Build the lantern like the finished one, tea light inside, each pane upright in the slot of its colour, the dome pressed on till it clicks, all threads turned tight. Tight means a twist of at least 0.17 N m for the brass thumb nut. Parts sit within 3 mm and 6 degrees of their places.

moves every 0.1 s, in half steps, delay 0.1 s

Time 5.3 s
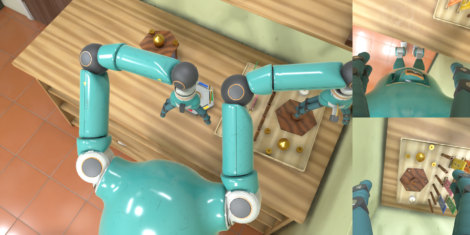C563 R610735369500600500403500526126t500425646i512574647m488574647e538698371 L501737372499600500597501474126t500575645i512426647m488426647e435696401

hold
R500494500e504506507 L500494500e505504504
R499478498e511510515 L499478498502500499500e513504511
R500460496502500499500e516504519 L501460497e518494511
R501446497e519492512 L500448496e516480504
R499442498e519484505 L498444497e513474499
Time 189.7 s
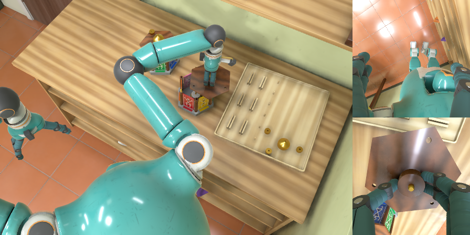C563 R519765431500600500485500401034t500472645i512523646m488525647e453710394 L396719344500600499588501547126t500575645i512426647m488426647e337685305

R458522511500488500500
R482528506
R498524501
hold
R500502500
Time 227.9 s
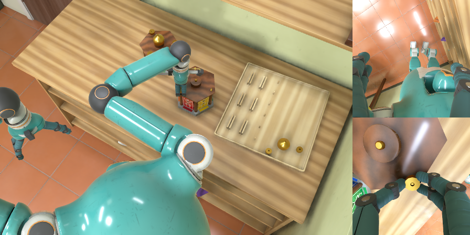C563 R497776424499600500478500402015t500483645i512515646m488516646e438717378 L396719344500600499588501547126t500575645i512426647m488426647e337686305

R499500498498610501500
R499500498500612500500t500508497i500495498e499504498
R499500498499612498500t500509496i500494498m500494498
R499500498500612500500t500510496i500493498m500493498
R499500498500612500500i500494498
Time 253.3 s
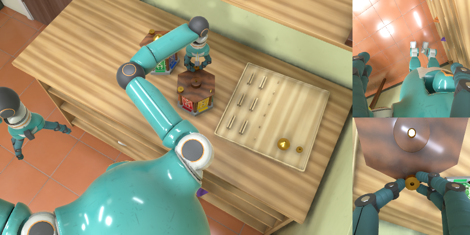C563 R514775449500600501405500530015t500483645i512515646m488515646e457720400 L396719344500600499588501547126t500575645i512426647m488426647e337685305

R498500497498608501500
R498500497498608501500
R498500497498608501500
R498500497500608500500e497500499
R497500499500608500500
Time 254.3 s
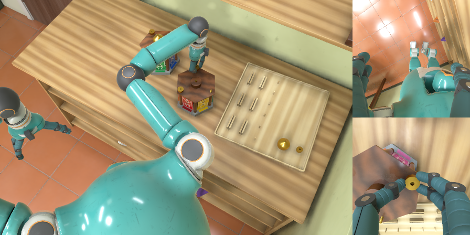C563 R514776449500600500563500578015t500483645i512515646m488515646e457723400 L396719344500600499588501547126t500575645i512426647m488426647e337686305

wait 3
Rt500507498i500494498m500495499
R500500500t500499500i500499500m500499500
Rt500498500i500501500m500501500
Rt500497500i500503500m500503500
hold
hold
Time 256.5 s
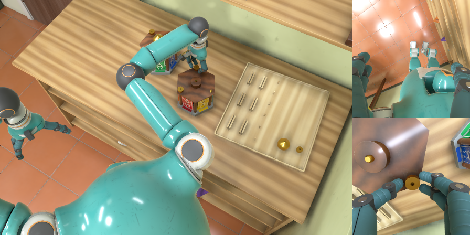C563 R514775449500600500418500557025t500478645i512521647m488520647e457720400 L396719344500600499588501547126t500575645i512426647m488426647e337685305

R501500502500380500500
R500500500500380500500e500490500
R500500500500382500500
R501500502502380499500
R501500502502380499500
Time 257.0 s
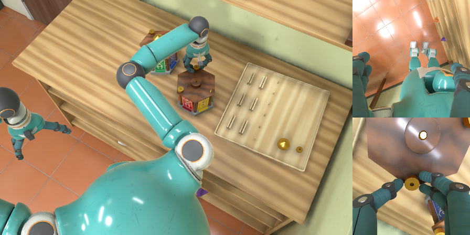C563 R514775449500600500408500461025t500478645i512521647m488520647e458718400 L396719344500600499588501547126t500575645i512426647m488426647e337686305

R498500501500380500500e502488499
R498500501500380500500
R498500501500380500500
R498502501500380500500
R498500501501380502500
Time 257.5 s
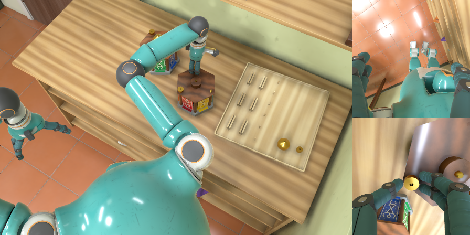C563 R514776449500600500495500400025t500478645i512521647m488520647e458716400 L396719344500600499588501547126t500575645i512426647m488426647e337685305

R500498500501380502500e502484499
R499500498502382499500
R499500498502382499500
R499500498500380500500
R499500498500380500500e501482497
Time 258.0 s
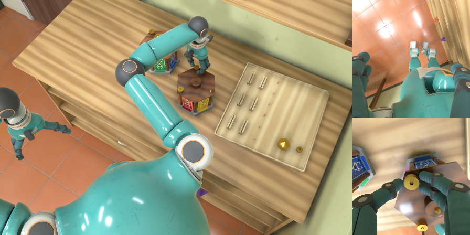C563 R514775449499600500592501462025t500478645i512521647m488520647e458713399 L396719344500600499588501547126t500575645i512426647m488426647e337685305

R500502500500380500500
R500500500502380499500
R499500498500406500500
R499500498500456500500
hold
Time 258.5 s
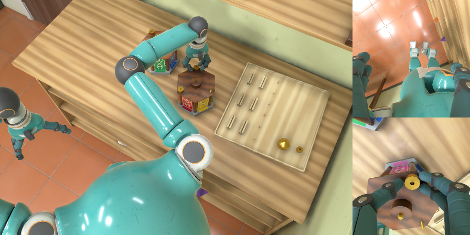C563 R513776449500600500594500535025t500478645i512521647m488520647e458710399 L396719344500600499588501547126t500575645i512426647m488426647e337686305

hold
R500500500500500500500t500504500i500495500m500496500
Rt500505500m500495500
Ri500495500m500495500
Rt500501499i500498499m500499499
Rt500504498i500496498m500497498
Rt500507497i500494498m500495498
R500500500500508500500
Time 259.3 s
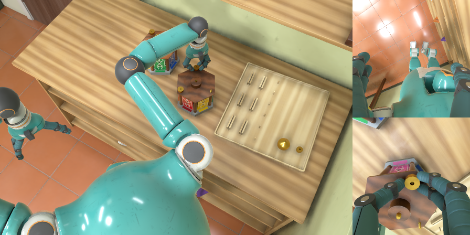C563 R513776449500600500593500536016t500483645i512516646m488516646e458710399 L396719344500600499588501547126t500575645i512426647m488426647e337686305

R500500500500546500500
R501500502500588500500t500507498
R501500502500606500500i500494498
R501500502500610500500
R501500502500612500500m500496499
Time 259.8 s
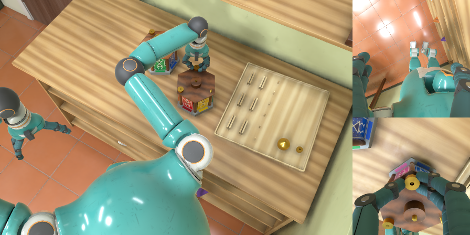C563 R513776449500600500593501463015t500483645i512516646m488515646e458713399 L396719344500600499588501547126t500575645i512426647m488426647e337686305

R503500501498612501500
R503500501498612501500e501504502
R503500501500610500500i500495499m500497499
R502500499500612500500i500495498m500496499
R502500499500612500500
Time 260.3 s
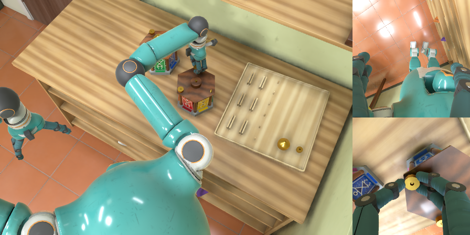C563 R514776449499600500526501403015t500483645i512516646m488515646e458715400 L396719344500600499588501547126t500575645i512426647m488426647e337686305

R503500498500612500500t500508497i500494498
R503500498498612501500t500509497m500495498
R503500498498612501500t500510496i500493498m500494498
R503500498499610498500
R501500497499612498500
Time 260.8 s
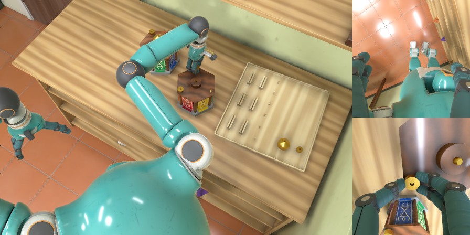C563 R514776449500600500423500436014t500484645i512515646m488515646e458718400 L396719344500600499588501547126t500575645i512426647m488426647e337686305

R501500497498612501500e500500500
R501500497498612501500
R500500496500610500500
R500500496500612500500
R500500496500612500500
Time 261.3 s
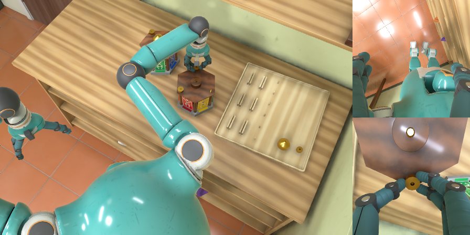C563 R514776449500600500406500535014t500484645i512516646m488515646e457720400 L396719344500600499588501547126t500575645i512426647m488426647e337686305

R498500497498610501500
R498500497498610501500
R499500498498612501500
R497500499500612500500e499500498
R497500499500610500500
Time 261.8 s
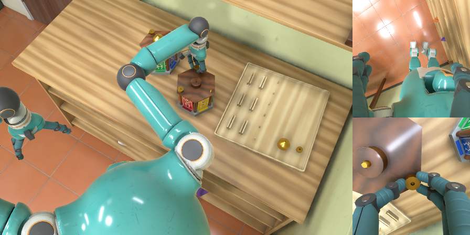C563 R514776449500600500482500598014t500484645i512516647m488515646e457721400 L396719344500600499588501547126t500575645i512426647m488426647e337686305

R497500499500610500500t500505498i500495498m500496498
R498502501498612501500
R498500501498604501500
R500500500500566500500m500496499
hold
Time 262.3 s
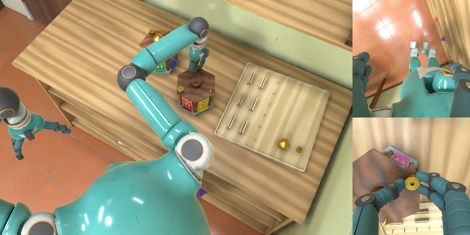C563 R514776449499600500563501578015t500483645i512516646m488515646e457723400 L396719344500600499588501547126t500575645i512426647m488426647e337686305

R500500500500504500500
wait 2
Rt500505499i500496499m500497499
Rt500502500i500499500m500499500
Rt500499500i500501500m500501500
Rt500498500i500502500m500502500
Rt500497500i500503500m500503500
hold
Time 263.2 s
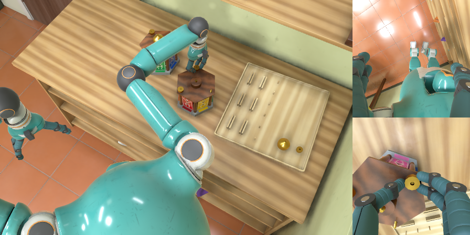C563 R514776449499600500566500575020t500481645i512518647m488517646e457723400 L396719344500600499588501547126t500575645i512426647m488426647e337685305

Rt500499500
Ri500502500m500502500
Rt500499500
hold
R500500500500492500500m500501500
R500498500500450500500t500499500
R500498500500406500500e499490498
R502498499500384500500
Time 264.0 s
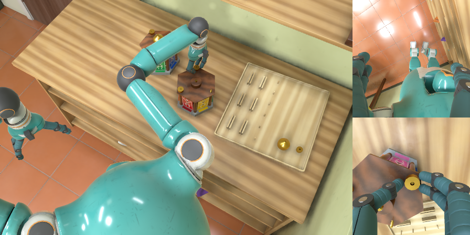C563 R514776449499600500536500593024t500479645i512521647m488520646e457722400 L396719344500600499588501547126t500575645i512426647m488426647e337685305

R502498499502382499500
R502500499502380499500
R501500502500380500500
R501500502500382500500e503490501
R501500502500380500500
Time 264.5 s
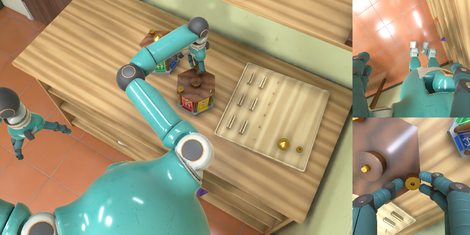C563 R514776449500600500432500574024t500478645i512521647m488520646e457720400 L396719344500600499588501547126t500575645i512426647m488426647e337685305

R500500500500380500500
R500502500500380500500
R501500502500380500500e500490500
R501500502502380499500
R501500502502380499500
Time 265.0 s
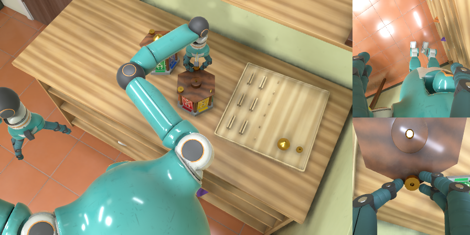C563 R514776449500600500404500471024t500478645i512521647m488520646e458718400 L396719344500600499588501547126t500575645i512426647m488426647e337686305

R498500501500382500500
R498500501500380500500
R498500501500380500500e502486499
R498500501500380500500
R498498501500380500500
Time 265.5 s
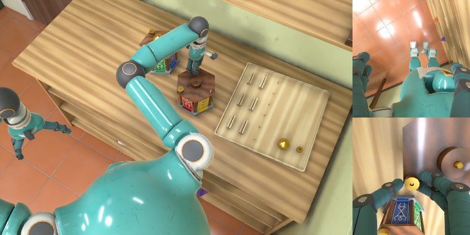C563 R514776449500600500484500401024t500478645i512521647m488520646e458716400 L396719344500600499588501547126t500575645i512426647m488426647e337685305

R499500498500382500500
R499500498502382499500
R500500500502380499500e502482499
R500500500500380500500
R499500498500380500500
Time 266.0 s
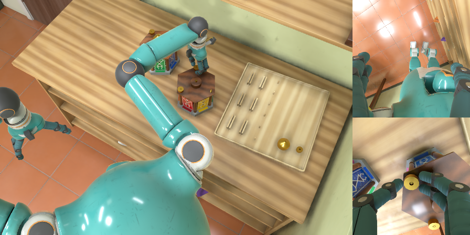C563 R514776449500600500582500442024t500478645i512521647m488520646e458713399 L396719344500600499588501547126t500575645i512426647m488426647e337686305

R499500498500380500500
R499500498500380500500
R500500500500388500500
R500502500500430500500
hold
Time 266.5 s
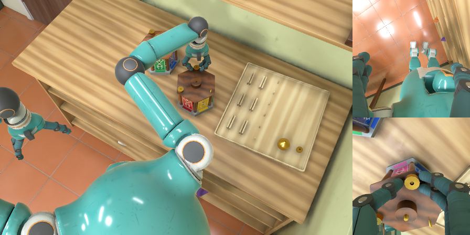C563 R513776449500600500595500531024t500478645i512521647m488520646e458710399 L396719344500600499588501547126t500575645i512426647m488426647e337685305

R500500500500496500500
hold
hold
Rt500504500i500495500m500497500
Rt500505500m500496500
Ri500495500
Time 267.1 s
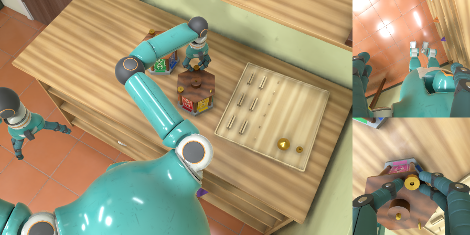C563 R513776449500600500593500536021t500480645i512519647m488519646e458710399 L396719344500600499588501547126t500575645i512426647m488426647e337685305

Rt500499500i500497500m500496501
Rt500504499i500497499m500499500
Rt500508497i500494498m500496498
R500500500500508500500t500512496i500492497m500494497
R500500500500546500500i500493497
R500500500500588500500t500511496i500492497m500493498
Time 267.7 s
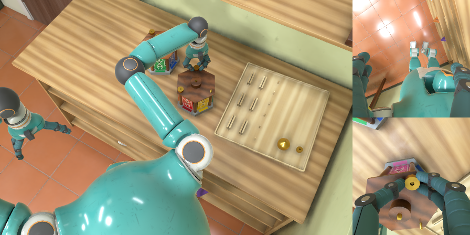C563 R513776449500600500598500522015t500483645i512515646m488516646e458711399 L396719344500600499588501547126t500575645i512426647m488426647e337685305

R501500502500606500500
R501500502500610500500
R503500501500610500500
R503500501500612500500e501504502
R503500501500612500500
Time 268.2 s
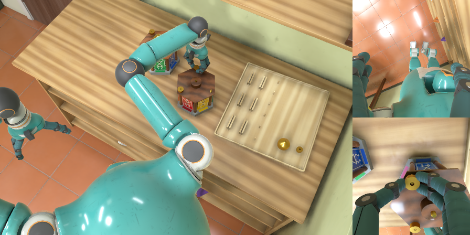C563 R513776449500600500562500422014t500483645i512515646m488515646e458714399 L396719344500600499588501547126t500575645i512426647m488426647e337686305

R502500499500612500500
R502500499498610501500
R502500499498612501500
R503500498500612500500
R503500498500612500500
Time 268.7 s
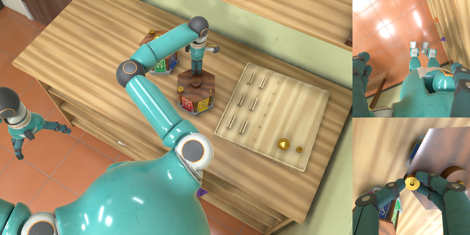C563 R514776449500600500474500403014t500483645i512515646m488515646e458717400 L396719344500600499588501547126t500575645i512426647m488426647e337686305

R502500499500612500500
R501500497500610500500
R501500497498610501500
R501500497498610501500e501500502
R501500497498612501500
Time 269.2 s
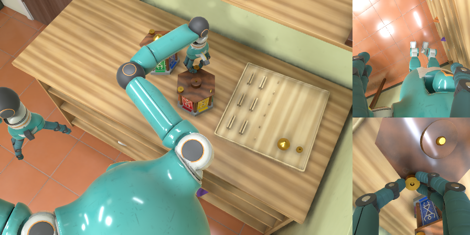C563 R514776449500600500401500483014t500484645i512515646m488515646e458719400 L396719344500600499588501547126t500575645i512426647m488426647e337686305

R501500497500612500500
R501500497499612498500
R499500498500612500500
R499500498500610500500
R499500498498610501500
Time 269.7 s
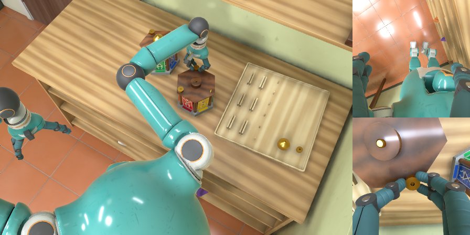C563 R514776449500600500428500569014t500484645i512515646m488516646e457721400 L396719344500600499588501547126t500575645i512426647m488426647e337686305

R499502498498612501500
R499502498500612500500e500498500
R497500499500612500500m500492497
R498500501500612500500
R500500500498610501500
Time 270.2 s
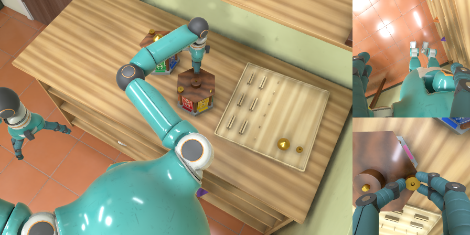C563 R514776449500600500533500595014t500484645i512515646m488516646e457722400 L396719344500600499588501547126t500575645i512426647m488426647e337686305

R500500500500604500500
R500500500500566500500
R500500500500524500500
hold
hold
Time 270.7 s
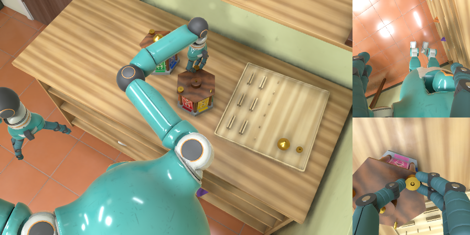C563 R513776449500600500566500575016t500483645i512516646m488516646e457723400 L396719344500600499588501547126t500575645i512426647m488426647e337686305

Rt500507497i500494498m500495498
Rt500502499i500498499m500498499
Rt500499500i500501500m500501500
Rt500498500i500502500m500502500
Rt500497500i500503500m500503500
hold
Ri500502500m500502500
hold
Rt500499500i500502500
hold
R500500500500492500500t500499500m500501500
R500498500500450500500
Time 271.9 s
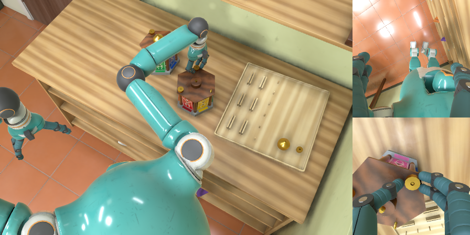C563 R514776449499600500565500576023t500479645i512520646m488520646e457723400 L396719344500600499588501547126t500575645i512426647m488426647e337686305

R502498499500406500500
R502498499500384500500e502490499
R502500499500382500500
R501498502502382499500
R503502501500380500500
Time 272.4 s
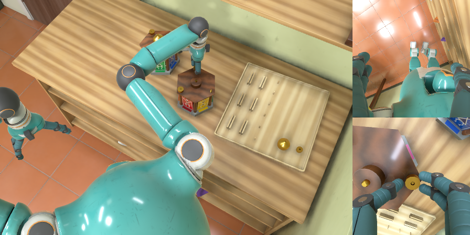C563 R514776448500600500471500596024t500479645i512520646m488520646e457721400 L396719344500600499588501547126t500575645i512426647m488426647e337685305

R501500502500380500500
R501500502500380500500e500488500
R500500500500380500500
R500500500500380500500
R501498502502382499500
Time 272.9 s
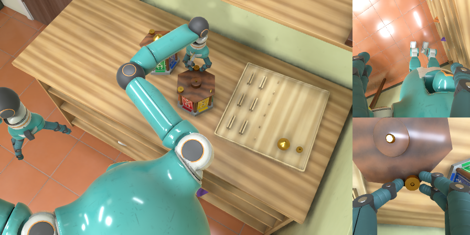C563 R514776449500600500400500504024t500479645i512520646m488520646e457719400 L396719344500600499588501547126t500575645i512426647m488426647e337686305

R501500502500382500500
R498500501500380500500
R498500501500380500500e502486499
R498500501500380500500
R498500501501380502500
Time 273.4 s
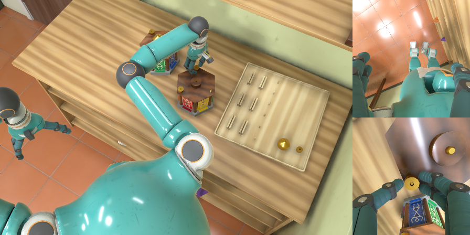C563 R514776449500600500443500418024t500479645i512520646m488520646e458717400 L396719344500600499588501547126t500575645i512426647m488426647e337685305

R500502500501382502500
R500500500502380499500
R498500501502380499500e499486498
R497500499500380500500
R500500500500382500500
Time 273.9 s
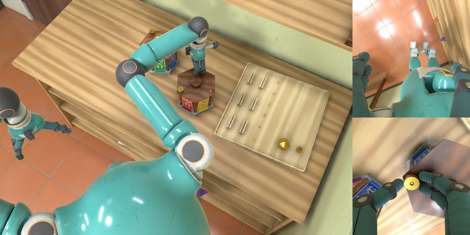C563 R514776449500600500558500419024t500479645i512520646m488520646e458714399 L396719344500600499588501547126t500575645i512426647m488426647e337686305

R500498500500382500500
R499500498500380500500
R499500498502380499500
R499502498502382499500e503480498
R499502498500388500500
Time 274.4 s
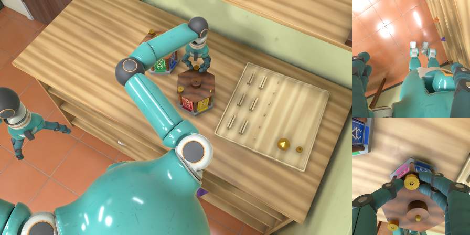C563 R513776449500600500600500504024t500479645i512520646m488520646e458711399 L396719344500600499588501547126t500575645i512426647m488426647e337686305

R500500500500428500500
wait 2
R500500500500500500500
hold
Rt500503500i500496500m500497500
Rt500504500i500495500
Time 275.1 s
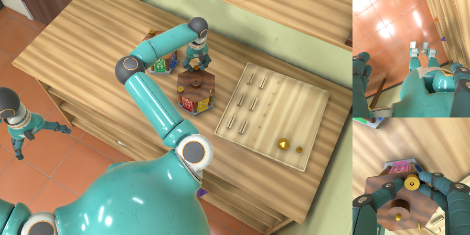C563 R513776449500600500593500536023t500479645i512520646m488520646e458710399 L396719344500600499588501547126t500575645i512426647m488426647e337686305

Rm500496500
Rt500499500i500496500m500496500
Rt500501500i500499500m500501501
Rt500505499i500497499m500499500
Rt500510497i500494498m500496498
Rt500511496i500492497m500493497
R500500500500508500500m500494498
R500500500500546500500t500511496i500491497m500494498
